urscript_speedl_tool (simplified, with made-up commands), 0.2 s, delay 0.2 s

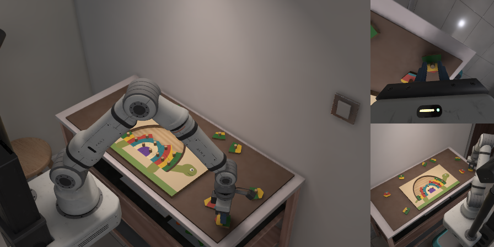R 100 1229 961, 0 100 0, -23 0 -97, 26. Base. Camera 2068, -2 64 77, 100 3 0

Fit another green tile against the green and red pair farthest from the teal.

speedl(in_tool([0.000, 0.000, 0.000, 0.00, 0.00, 0.00]), a=5)
rq_move(254)
set_base([0.000, 0.000, 0.00])
